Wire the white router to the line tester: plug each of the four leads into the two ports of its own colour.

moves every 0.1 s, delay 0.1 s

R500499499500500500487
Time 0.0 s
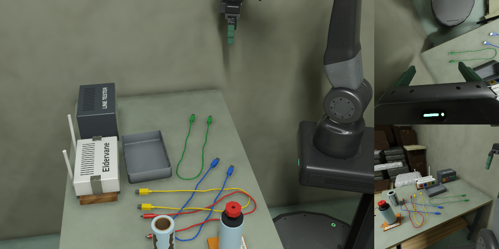C538 R540662579500600500482500402110e601572517

R497500495500499501500
R493501488501498503474
R486502478501497505500
R479503468501496507468
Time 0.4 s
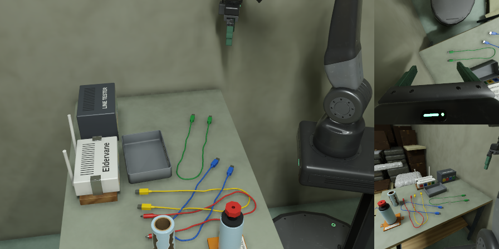C538 R537662576497600501484500401091e602572516

R474505459501495510500
R471507452501494512487
R471509448501493512500
R472511446501493512487
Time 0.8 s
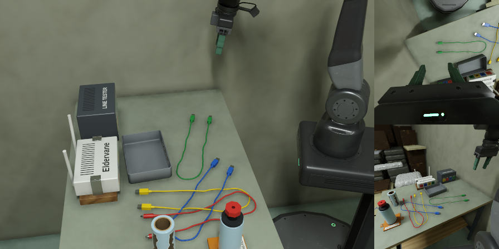C538 R525665557482598502492500400057e606571510

R473513445500493513500
R475515445499493513488
R478516445499493512500
R479518445499493512500
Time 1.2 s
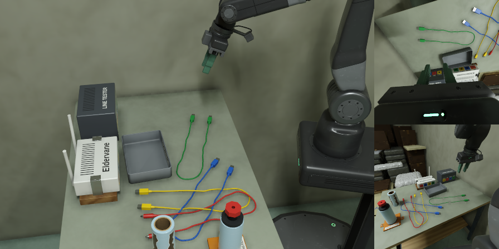C538 R514671533465594500503500400032e609570505

R482518448499493512500
R486517454499494510500
R490514464498495508500
R493510474498497506500
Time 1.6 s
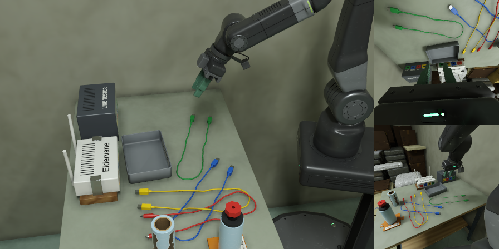C538 R506679512451587495512501401032e607570502

R496505486499498503500
R499502494
hold
hold
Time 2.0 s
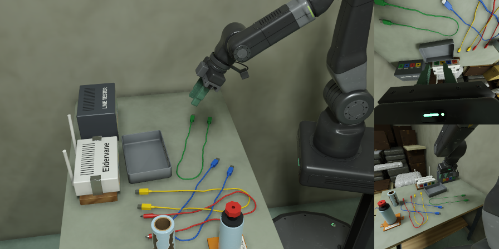C538 R504681507448585493514500401032e604571501

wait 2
B500498500
B501489500
B503474500
B505460500
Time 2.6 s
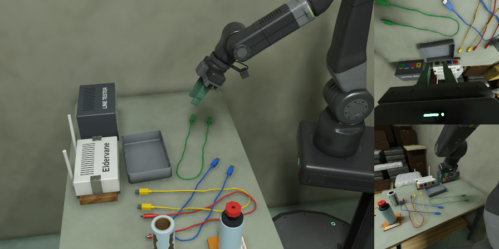C538 R505681509448585493514500401032e605571503

B505454500
B504458500
B503471500
B502488500
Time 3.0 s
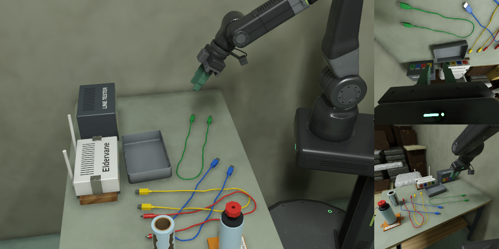C538 R506681529448585492514500401032e606571521

hold
hold
hold
hold
